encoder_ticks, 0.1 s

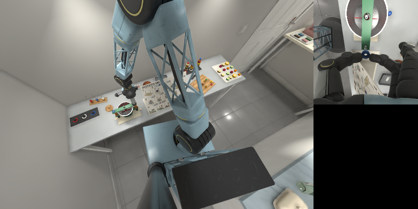R joints -27 30 10 128 -12 23 35, 467 289 220, -1 0 -100, 98 19 0, 16, tips 0 -21 158, 30 96 176, 0 18 160, -30 96 176. Torso joints 702. Base. Camera 2 189 983, 44 -10 -89, -22 -97 0
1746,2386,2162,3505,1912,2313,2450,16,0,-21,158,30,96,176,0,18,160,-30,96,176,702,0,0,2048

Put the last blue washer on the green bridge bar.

1742,2397,2157,3504,1909,2304,2452,1,0,-18,157,30,105,171,0,15,159,-30,105,171,702,0,0,2048
